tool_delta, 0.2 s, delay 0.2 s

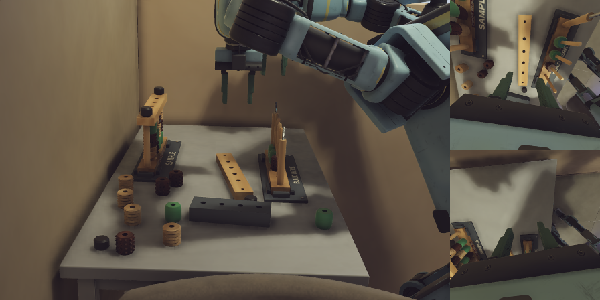R 153 282 1637, -1 100 0, 99 1 14, 50. L 39 294 1303, 1 100 1, 100 -1 -1, 50. Base. Camera 504, 1 31 95, 100 -3 0

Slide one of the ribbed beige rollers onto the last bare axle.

R500500500 L464411532501500500500 B500500500
